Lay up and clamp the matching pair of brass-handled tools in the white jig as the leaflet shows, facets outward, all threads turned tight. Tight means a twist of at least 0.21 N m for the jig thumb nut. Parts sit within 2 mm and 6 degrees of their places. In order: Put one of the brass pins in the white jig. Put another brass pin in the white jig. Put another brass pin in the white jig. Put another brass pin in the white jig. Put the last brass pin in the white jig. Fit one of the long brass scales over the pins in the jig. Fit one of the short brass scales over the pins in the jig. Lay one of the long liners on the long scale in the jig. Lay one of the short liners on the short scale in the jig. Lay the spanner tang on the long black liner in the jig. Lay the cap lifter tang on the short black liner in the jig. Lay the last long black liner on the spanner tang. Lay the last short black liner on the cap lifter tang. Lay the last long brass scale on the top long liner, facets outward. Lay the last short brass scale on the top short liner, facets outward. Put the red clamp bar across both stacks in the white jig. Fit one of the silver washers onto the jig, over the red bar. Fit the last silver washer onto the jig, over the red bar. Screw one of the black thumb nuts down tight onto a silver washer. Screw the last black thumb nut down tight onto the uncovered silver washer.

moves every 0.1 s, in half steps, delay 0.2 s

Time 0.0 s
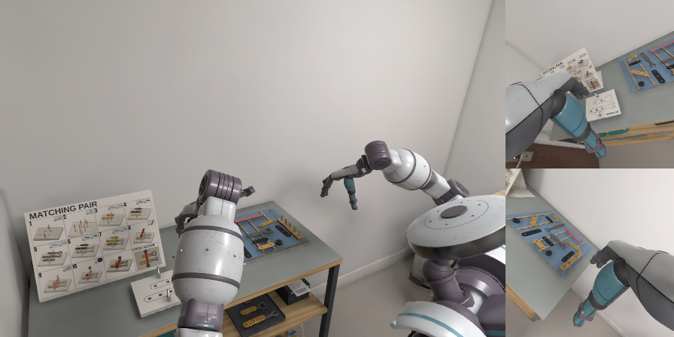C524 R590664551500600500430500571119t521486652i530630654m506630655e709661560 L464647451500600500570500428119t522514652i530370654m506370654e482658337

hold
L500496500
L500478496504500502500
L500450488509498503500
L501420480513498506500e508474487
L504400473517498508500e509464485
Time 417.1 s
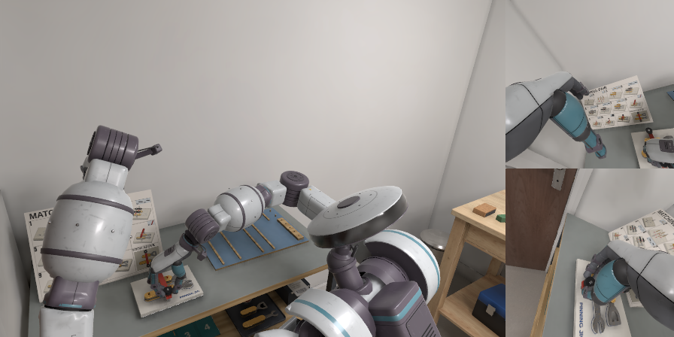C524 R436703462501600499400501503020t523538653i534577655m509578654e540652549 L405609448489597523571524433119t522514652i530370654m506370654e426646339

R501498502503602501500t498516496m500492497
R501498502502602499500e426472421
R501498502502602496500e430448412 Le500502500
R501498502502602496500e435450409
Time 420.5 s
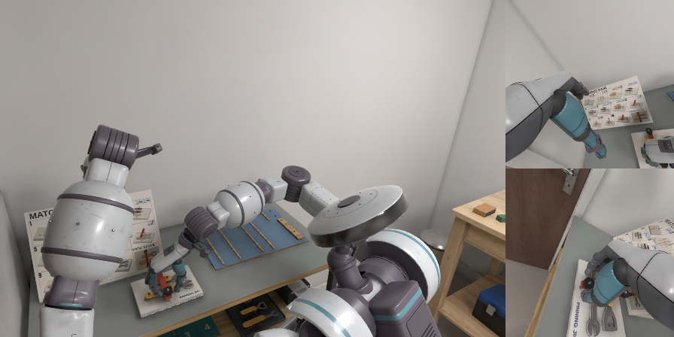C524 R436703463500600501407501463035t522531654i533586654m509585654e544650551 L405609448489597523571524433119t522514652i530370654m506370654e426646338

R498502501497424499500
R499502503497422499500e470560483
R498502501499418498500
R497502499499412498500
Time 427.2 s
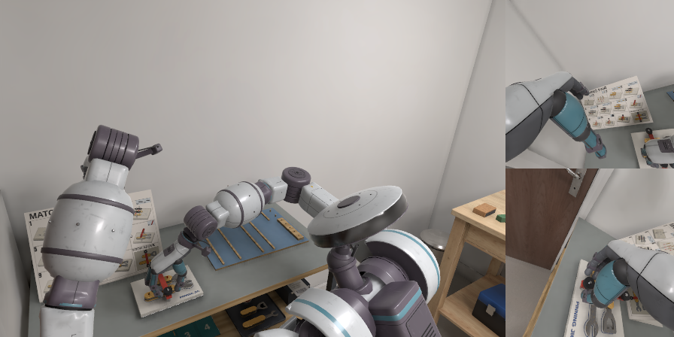C524 R436703463500600502410501457035t522531653i534586654m509586654e544651551 L405609448489597523571524433119t522514652i530370654m506370654e426646338

R498502501497428499500e479544490
R498502501497424499500
R498502501499418498500
R498504501501414497500e442546454
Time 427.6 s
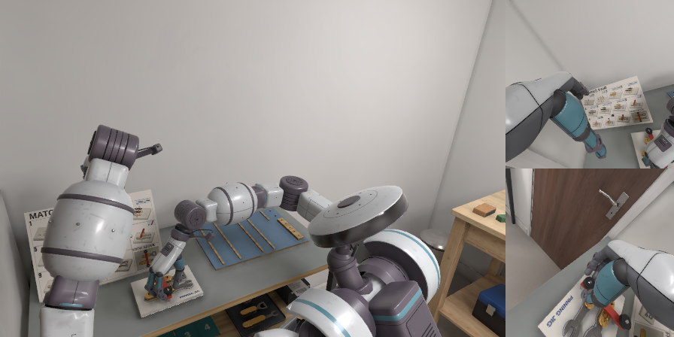C524 R436702463499600501445500417035t522531653i534586654m509586654e540661550 L405609448489597523571524433119t522514652i530370654m506370654e426646338

R499502498500404496500
R499500498500396496500e416516421
R498502497501392497500e415490412
R498500497502392499500e421440410
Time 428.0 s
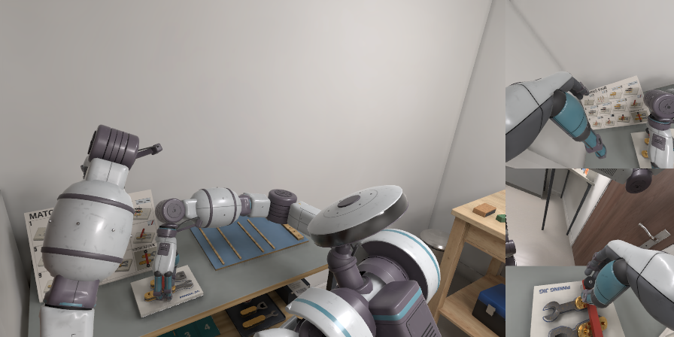C524 R435703463499600499520499402035t522531653i534586654m509586654e527669538 L405609448489597523571524433119t522514652i530370654m506370654e426646338

R501498497501406497500e439416420
R499500498502428496500e456420431
R498500501503458498500
R498498501502482499500e489476479
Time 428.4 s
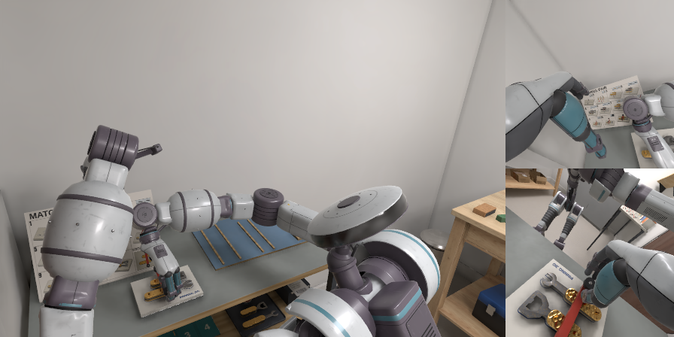C524 R435703463500600498570499429035t522531653i534586654m509586654e514656523 L405609448489597523571524433119t522514652i530370654m506370654e426646338

hold
hold
Rt500499500
Rt500503500i500497500m501496500
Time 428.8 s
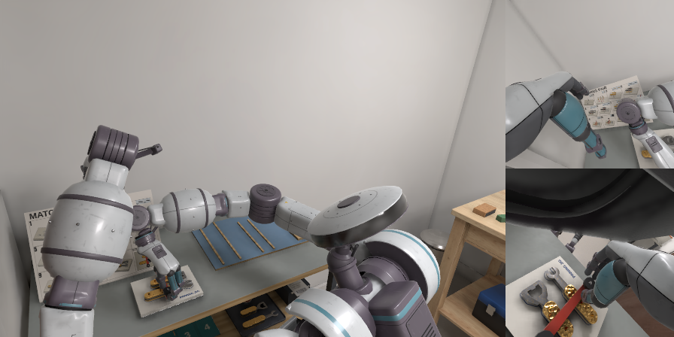C524 R435703463500600499576499434035t522531653i534586654m509586654e513653520 L405609448489597523571524433119t522514652i530370654m506370654e426646339

R500502500502502499500i500496500m501495500
Ri500496500m500495500
R500500500500506500500t500503500i500496500m500495500
R500498500500512500500i500496500m500495500
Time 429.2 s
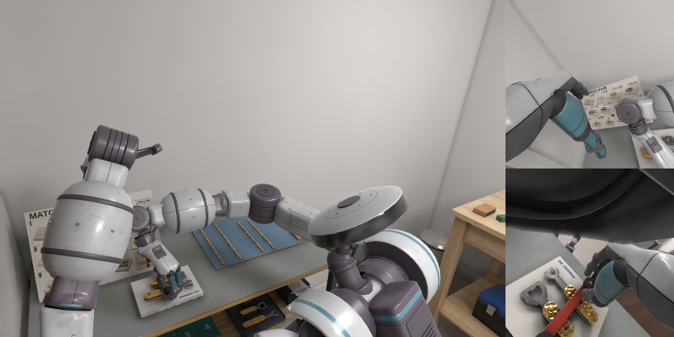C524 R435703463501600500575499434028t522533653i534582654m509582655e513653520 L405609448489597523571524433119t522514652i530370654m506370654e426646338

R501500502500528500500t499503500i500496500m500495500
R501500502500546500500t499503500i500496500m500500499e529502541
R501500502498572501500t500499500i500496500m500500499e552494566
R501500502499592503500t501500500i500501500m500497499
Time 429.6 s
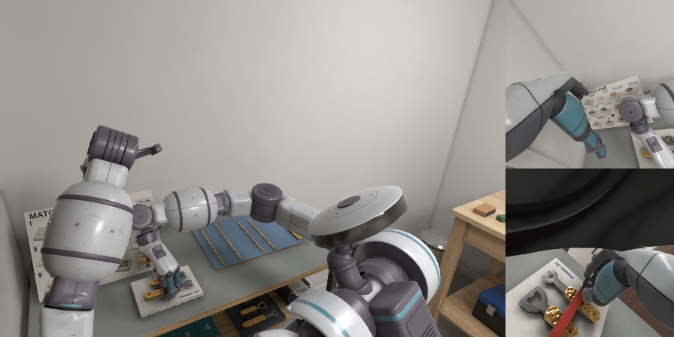C524 R435703463501600500561500420023t521535653i534577654m509579655e516653525 L405609448489597523571524433119t522514652i530370654m506370654e426646338

R502498503498604501500t502512497i499496498m499492498e581476586
R501498502498604501500t502524493i498489496m499486495e585460577
R500498500497602502500t503531489i498485495m499483493e583440563
R502496499498598504500
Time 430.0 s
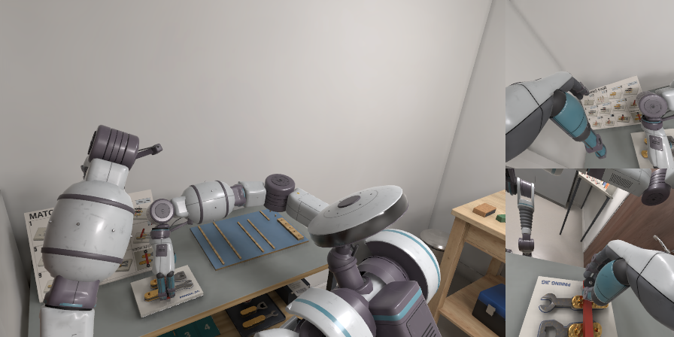C524 R435703463501600501495501400019t522538652i534577654m509578655e531648540 L405609448489597523571524433119t522514652i530370654m506370654e426646338

R502496499498582504500i497485495m499484493e562412522
R500496500498564504500i497486495m499483493
R500496500497538502500
R501496502498516501500
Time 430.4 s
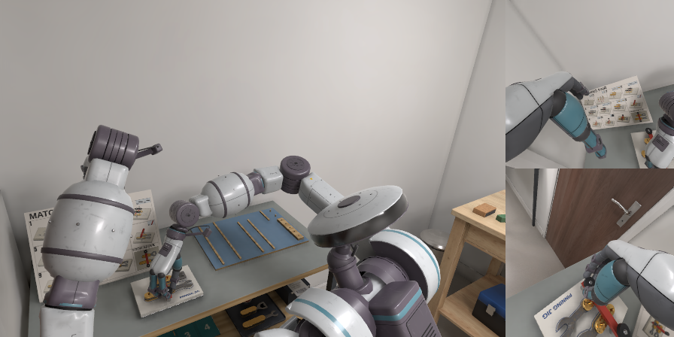C524 R436703463501600500439501421018t521538652i534575654m509578655e543631545 L405609448489597523571524433119t522514652i530370654m506370654e426646338

Re506486498
hold
hold
R500496500500526500500
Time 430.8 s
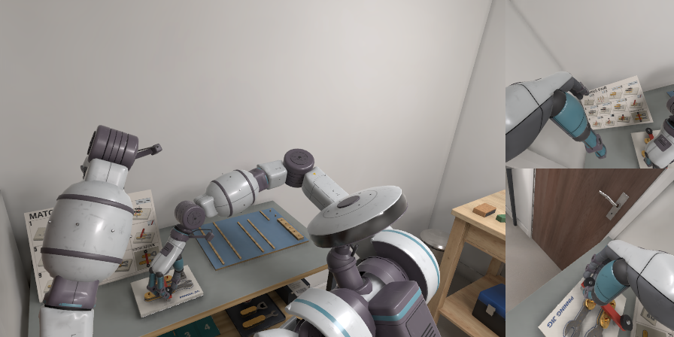C524 R436703463500600500434500425018t520538652i534575654m510578655e544627545 L405609448489597523571524433119t522514652i530370654m506370654e426646338

R499496498500550500500e516390454
R501496497501560502500
R500496500501542502500t505530489
R500496500500518500500
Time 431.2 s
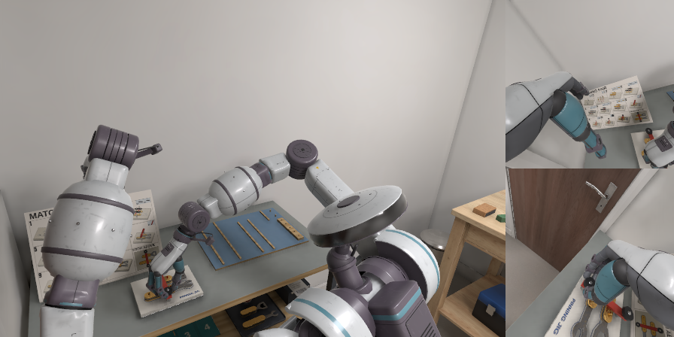C524 R436703463500600500415500447018t520538652i534575654m510578655e546610536 L405609448489597523571524433119t522514652i530370654m506370654e426646338

hold
Rt508530489m498482491
R500496500501502502500
R500496500501516502500
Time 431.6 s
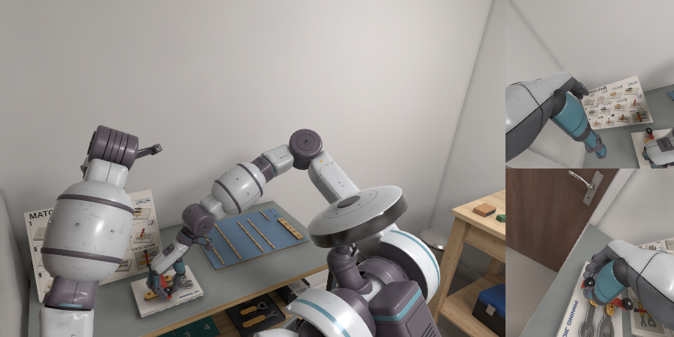C524 R436703463500600499412500453018t519538652i534575654m509578655e547604533 L405609448489597523571524433119t522514652i530370654m506370654e426646338

R500496500500534500500
R500496500502546499500e498410408
R500496500502548499500e498444437
R501496502500538500500e499478472
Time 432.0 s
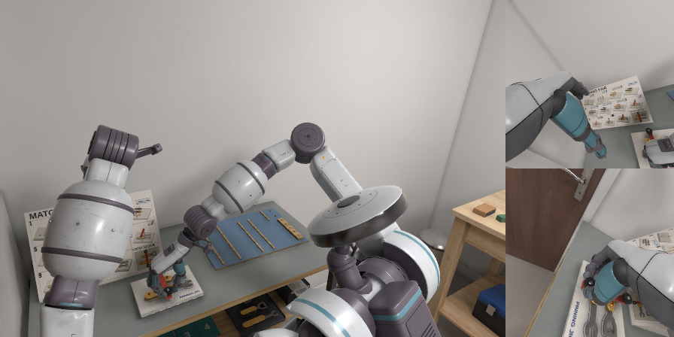C524 R436703463500600500404500472018t519538652i534574654m509578655e546592521 L405609448489597523571524433119t522514652i530370654m506370654e426646338

Rt509530489
hold
hold
R501496502500506500500e501496497
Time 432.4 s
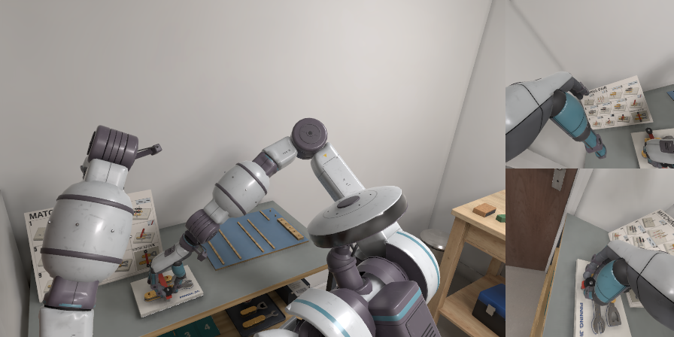C524 R436703463500600500401500488018t518538652i534574654m509578655e546590518 L405609448489597523571524433119t522514652i530370654m506370654e426646338

R501496502500528500500t510530489e495496492
R501496502502552499500e487500487
R499496503503560501500e483510492
R499496503501540502500
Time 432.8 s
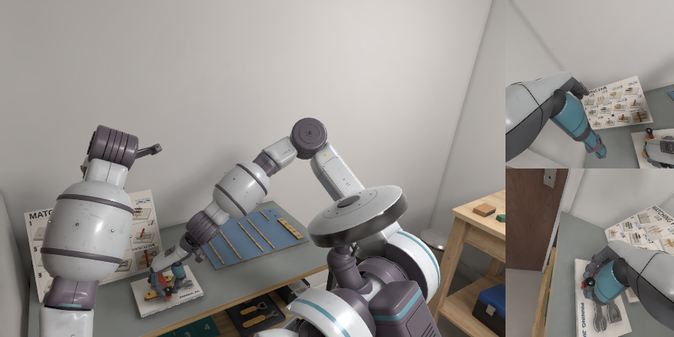C524 R436704463501600500401501511018t518538652i535574654m509578655e545590516 L405609448489597523571524433119t522514652i530370654m506370654e426646338

Rt511530489
hold
hold
R500496504500522500500e491514508
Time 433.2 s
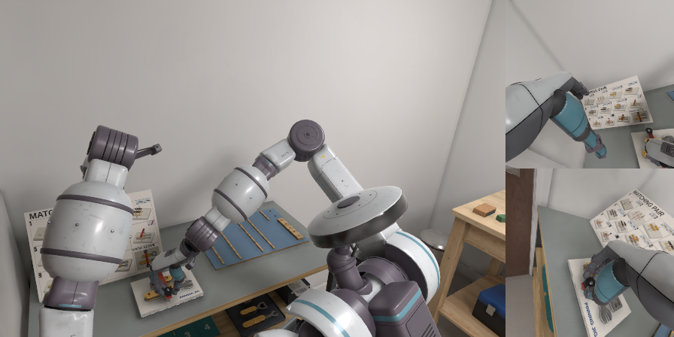C524 R435704463500600500402500522018t518538652i535574654m509578655e543591516 L405609448489597523571524433119t522514652i530370654m506370654e426646339

R502496503500540500500t513530489m499481491e480530513
R500496504500532500500
hold
hold
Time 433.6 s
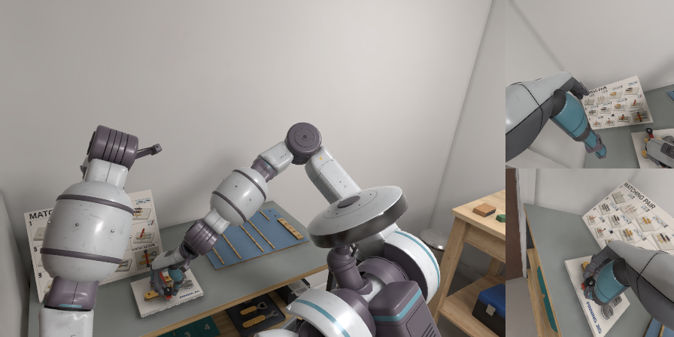C524 R435704462500600500407500538018t518538652i535574654m509579655e541595518 L405609448489597523571524433119t522514652i530370654m506370654e426646338

hold
R502498503501524497500t514531489i496486495e485520507
R502496503499540498500e474538512
R503498505500532500500
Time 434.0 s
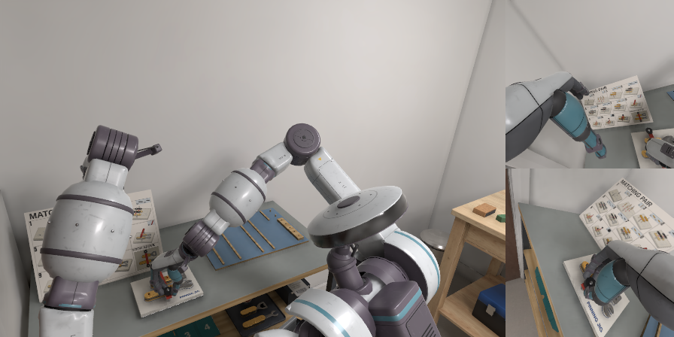C524 R435703462500600500410500543018t518538652i535574654m509579655e539596518 L405609448489597523571524433119t522514652i530370654m506370654e426646338

Rt505527489i497488495m498479490e494508502
R506496506502504499500
hold
R503498505t505527489i497490496
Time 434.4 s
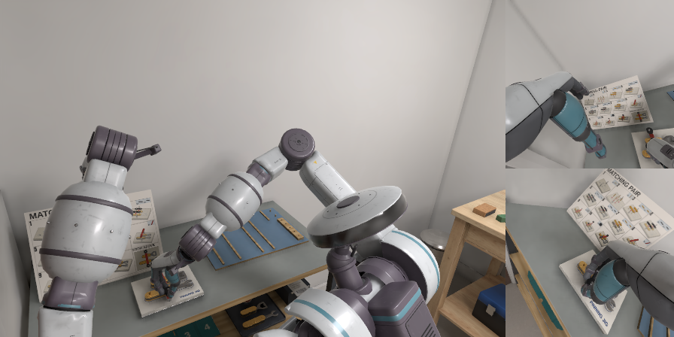C524 R435703462500600500416500554015t525540652i534572653m508580655e537600519 L405609448489597523571524433119t522514652i530370654m506370654e426646338

hold
hold
Rt504527489
hold
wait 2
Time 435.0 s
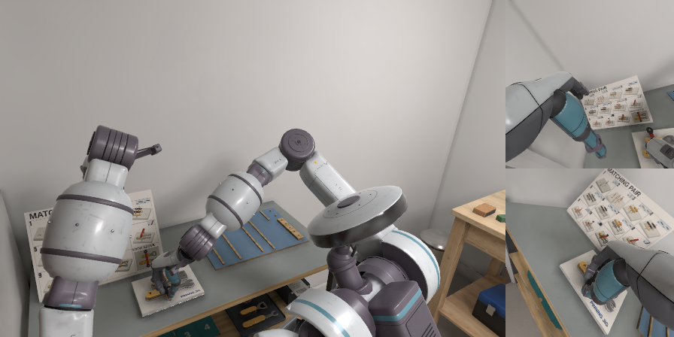C524 R435704463500600500416500554016t524540652i533572653m508579655e537600519 L405609448489597523571524433119t522514652i530370654m506370654e426646338

Rt503523492i499492497m500482492
Rt501510497i500497499m500492497
Rt501500500i500501500m499500500
Rt500499500m499500500
Ri499501500m500501500
Rt500500499
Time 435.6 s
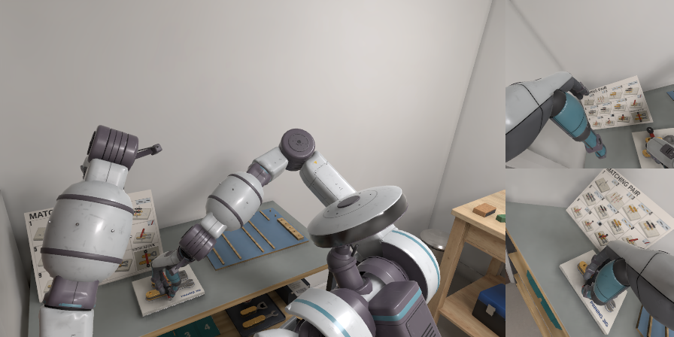C524 R435703463500600500416500555019t523538653i533573654m508581655e537600519 L405609448489597523571524433119t522514652i530370654m506370654e426646338

Rt500499500i500502500m500502500
Rt500495500i500508500m500505499
Rt499490500i500514500m501508499
Rt499492501i501512501m501505500
Rt499496501i501506501m501502500
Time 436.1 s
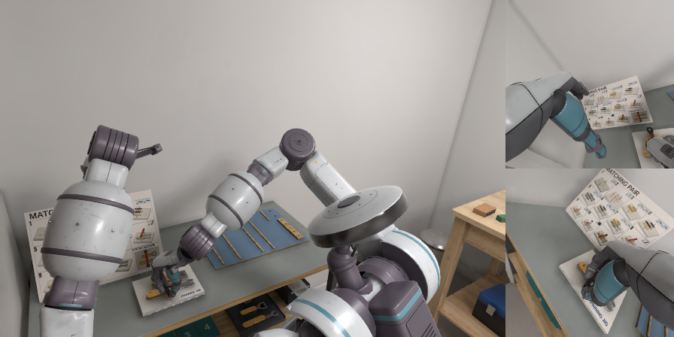C524 R436703463500600500416500555028t523534652i533579654m508585655e537600519 L405609448489597523571524433119t522514652i530370654m506370654e426646338

Rt499499501
Rt499500500
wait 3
R500480500e505510516
R500458500e509524532
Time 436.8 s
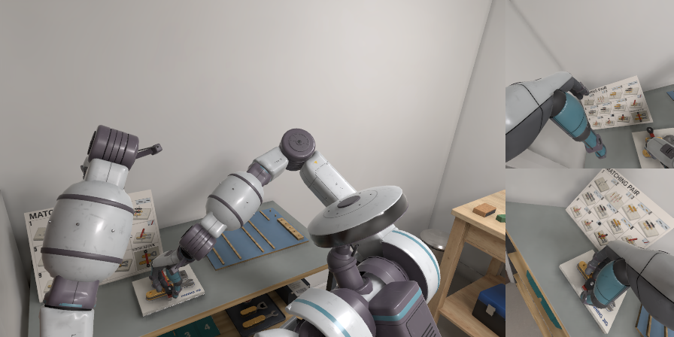C524 R436703463500600500416500555041t522528653i534588655m509589655e537600519 L405609448489597523571524433119t522514652i530370654m506370654e426646338

R501430502500502500500e510538546
R499410503e508548550
R499396503500502500500e505550544
R503394505500502500500e499550536
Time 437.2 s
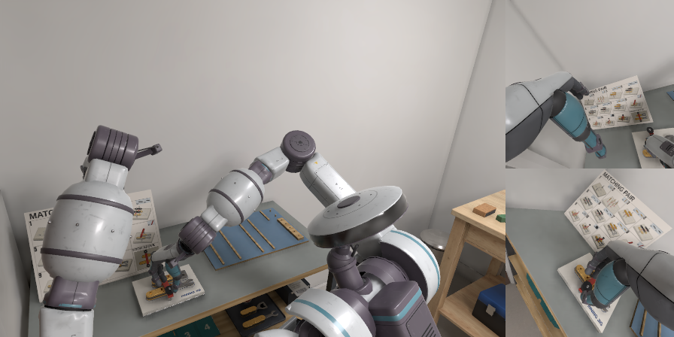C524 R436692463500600500417500555041t522528653i534588655m509589655e539607528 L405609448489597523571524433119t522514652i530370654m506370654e426646338

R519400519500504500500e508550542
R540416536e529524541
R560444557502502499500e560500549
R575472569502502499500e580496558
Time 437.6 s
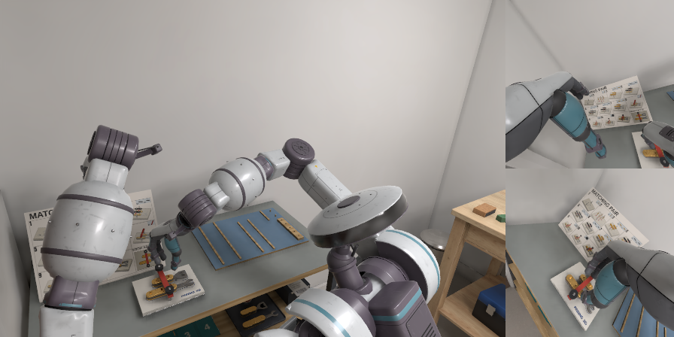C524 R438671465500600500418500557041t522528653i534588655m509589655e542616537 L405609448489597523571524433119t522514652i530370654m506370654e426646338

R582492576e586504561
R579504575499502498500e587510558
R568516566499502498500
R554526551
